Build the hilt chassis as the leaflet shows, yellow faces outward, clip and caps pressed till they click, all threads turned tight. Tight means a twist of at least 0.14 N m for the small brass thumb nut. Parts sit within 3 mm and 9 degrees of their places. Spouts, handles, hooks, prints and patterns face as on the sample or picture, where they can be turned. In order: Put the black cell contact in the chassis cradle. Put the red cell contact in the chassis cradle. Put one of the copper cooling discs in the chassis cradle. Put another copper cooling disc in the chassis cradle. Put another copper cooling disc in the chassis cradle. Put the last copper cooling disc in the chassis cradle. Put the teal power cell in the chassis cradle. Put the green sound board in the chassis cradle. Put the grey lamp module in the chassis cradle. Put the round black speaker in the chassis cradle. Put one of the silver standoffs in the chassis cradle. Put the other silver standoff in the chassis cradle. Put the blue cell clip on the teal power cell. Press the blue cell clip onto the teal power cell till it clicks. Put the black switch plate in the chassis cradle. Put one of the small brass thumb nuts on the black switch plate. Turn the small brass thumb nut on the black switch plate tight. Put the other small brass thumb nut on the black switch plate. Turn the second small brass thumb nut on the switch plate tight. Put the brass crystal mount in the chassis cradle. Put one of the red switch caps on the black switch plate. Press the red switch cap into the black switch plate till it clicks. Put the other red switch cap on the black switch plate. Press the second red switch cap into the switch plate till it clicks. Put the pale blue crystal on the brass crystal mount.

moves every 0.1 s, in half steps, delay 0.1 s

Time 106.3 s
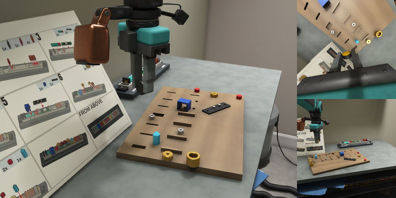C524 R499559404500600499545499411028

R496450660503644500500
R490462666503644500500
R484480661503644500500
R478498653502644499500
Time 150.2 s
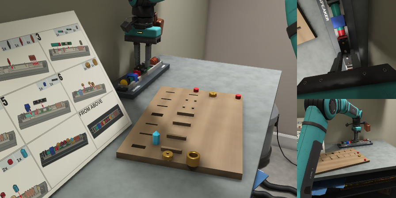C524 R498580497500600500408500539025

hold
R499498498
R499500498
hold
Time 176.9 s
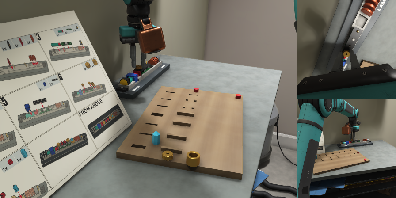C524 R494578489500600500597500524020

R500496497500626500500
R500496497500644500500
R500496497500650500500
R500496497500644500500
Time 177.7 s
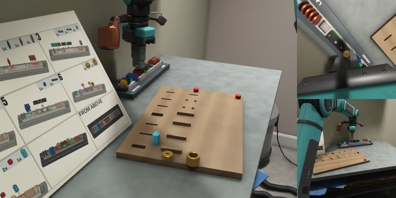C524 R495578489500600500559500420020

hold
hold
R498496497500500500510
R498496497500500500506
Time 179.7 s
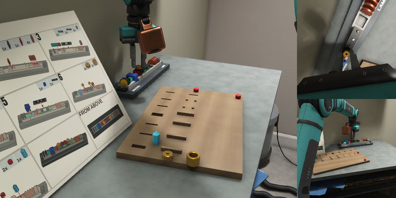C524 R495578489500600500597500526020

R500498497500508500500
R500498497500546500496
R500498497500590500500
R500498497500626500500
R500498497500644500500
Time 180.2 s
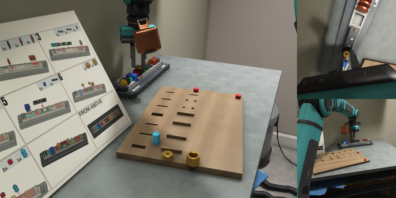C524 R495578489500600500600500500020

R500498497500650500500
R500498497501644502500
R500498497500608500500
hold
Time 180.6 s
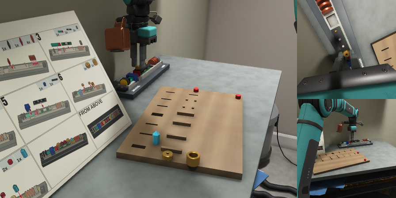C524 R494578489500600500572500431020

R500498497500528500500
hold
hold
hold
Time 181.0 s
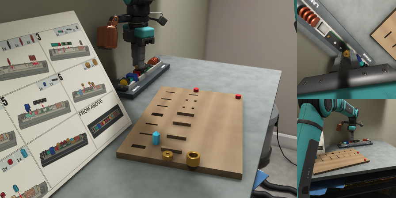C524 R494578489500600500558500418020

R500498497500500500510
R500498497500500500506
hold
hold
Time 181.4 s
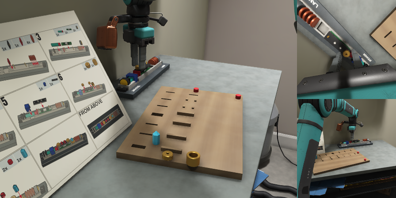C524 R494578489500600500557500418026

R499496498500492500500
R499496498500454500500
R499496498500410500500
R500496497500374500500
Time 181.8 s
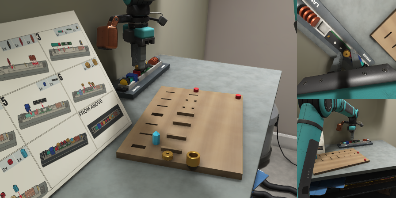C524 R494578489500600500565500424026

R500496497500356500500
R500496497500350500500
R500498497500356500500
R500498497500392500500
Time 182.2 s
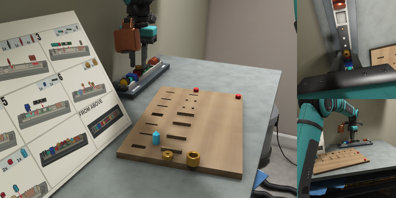C524 R494578489500600500599500488026

R500496497500436500500
hold
R500496497502490499490
hold
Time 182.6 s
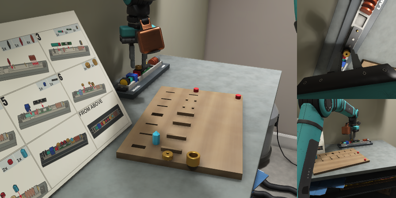C524 R494578489500600500597500525024

hold
hold
R499498498500508500500
R499498498500546500500
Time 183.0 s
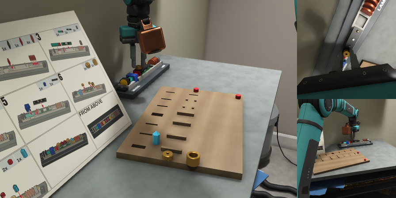C524 R495578489500600500597500526020

R499498498500590500500
R499498498500626500500
R499498498500644500500
R499498498500652500500
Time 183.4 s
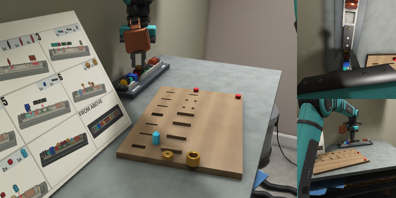C524 R494578489500600500596500473020

R499498498501646502500
R500498497501610502500
R500498497501566502500
hold
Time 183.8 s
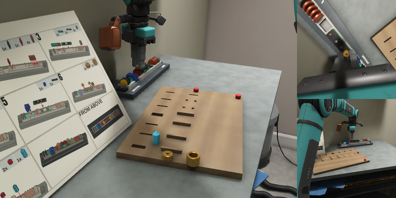C524 R494578489500600500561500421020

hold
hold
hold
R500496497500500500510
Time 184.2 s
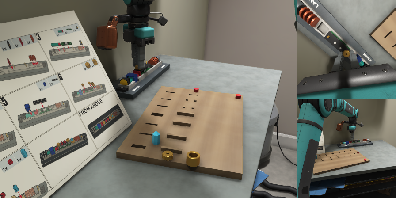C524 R494578489500600500558500418020

R500496497500500500506
hold
hold
hold
hold
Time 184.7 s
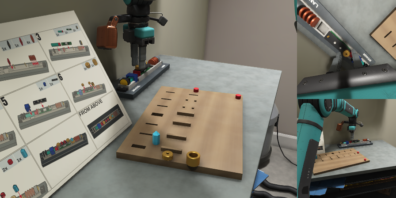C524 R494578489500600500558500418029

R499498498
hold
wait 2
R500496497500492500500
R500496497500456500500
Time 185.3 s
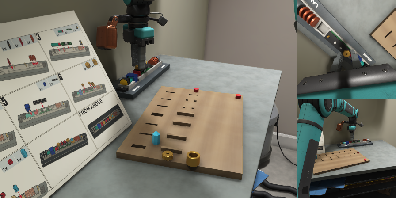C524 R494578489500600500558500419026

R500496497502412499500
R500496497502374499500
R500496497500356500500
R500498497500350500500
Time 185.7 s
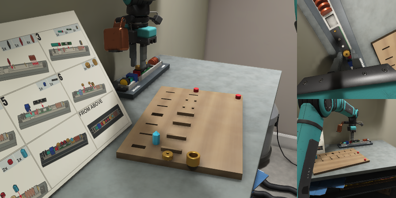C524 R494578489500600500591500459026

R502498499500354500500
R502498499500392500500
R500496497500436500500
hold
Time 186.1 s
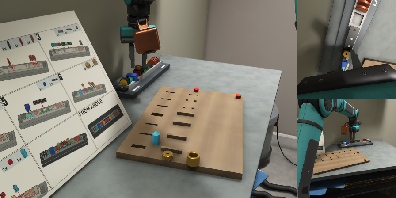C524 R495578489500600500598500522026

R499496498502490499491
hold
hold
hold
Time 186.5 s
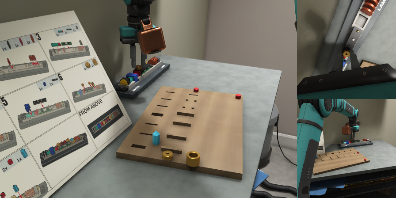C524 R495578489500600500597500526021

R499496498500508500500
R500496497500546500496
R500496497500590500500
R500496497500626500500
R499496498500644500500
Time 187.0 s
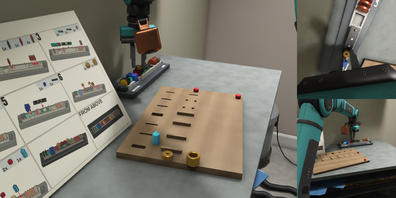C524 R494578489500600500600500501020

R499496498500650500500
R500496497500646500500
R500496497500608500500
R500496497500564500500
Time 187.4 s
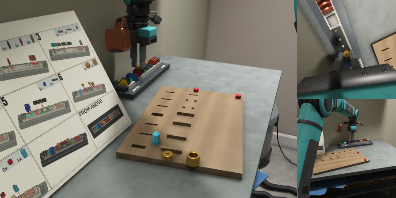C524 R494578489500600500572500431020

R500496497500528500500
hold
hold
hold
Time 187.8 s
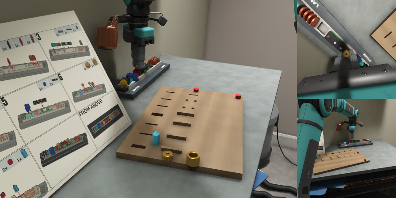C524 R494578489500600500558500418020

R500496497500500500510
R500496497500500500506
hold
hold
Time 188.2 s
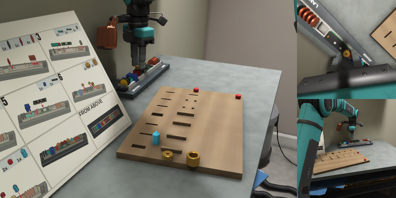C524 R494578489500600500557500418026

hold
hold
R499498498500492500500
R499498498500454500500
R500498497500410500500
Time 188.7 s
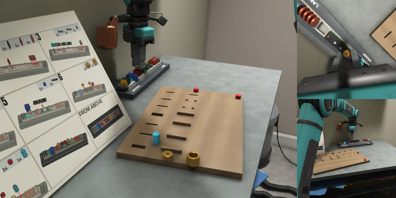C524 R494578489500600500561500421026

R500496497500374500500
R500496497500356500500
R500496497500350500500
R500498497500356500500
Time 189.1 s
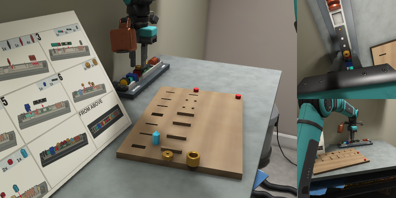C524 R494578489500600500598500478026

R500498497500392500500
hold
R499496498500472500500
R499496498500490500490
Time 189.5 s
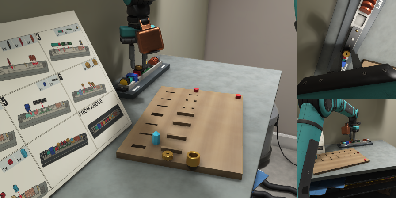C524 R494578489500600500597500525026

hold
hold
hold
R500496497502508499500
R500496497502546499500
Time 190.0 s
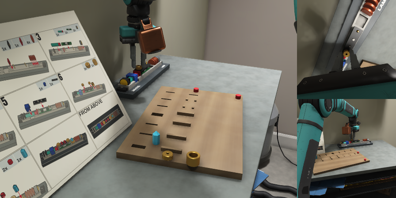C524 R494578489500600500597500526020

R500496497500590500500
R500496497500626500500
R500496497500644500500
R500496497500650500500
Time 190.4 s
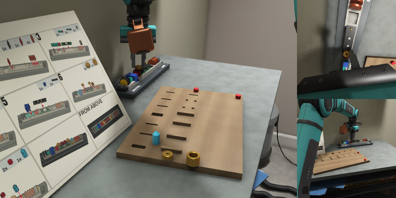C524 R495578489500600500598500482020

R500496497500646500500
R500496497500608500500
R499496498500564500500
hold
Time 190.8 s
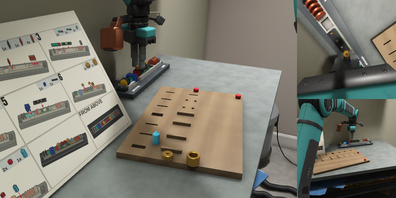C524 R495578489500600500563500423020

hold
hold
hold
R500496497501500502510
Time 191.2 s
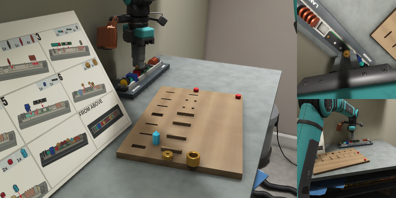C524 R494578489500600500557500418020

R500496497501500502506
hold
hold
hold
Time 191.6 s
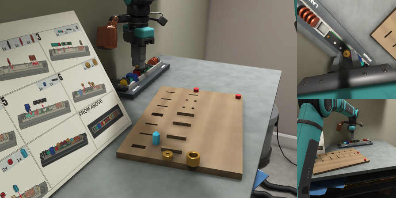C524 R494578489500600500557500418026

hold
R499498498500492500500
R499498498500454500500
R499498498502410499500
R500496497502374499500
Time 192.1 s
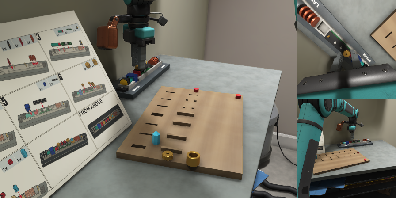C524 R494578489500600500565500424026

R500496497502356499500
R500496497499350498500
R500496497499356498500
R500498497499392498500
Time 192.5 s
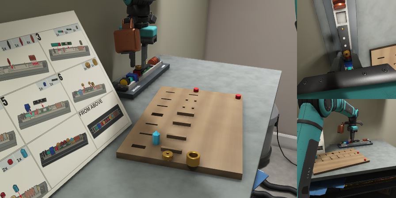C524 R494578489500600500599500488026

R500496497500436500500
hold
R500496497500492500491
hold
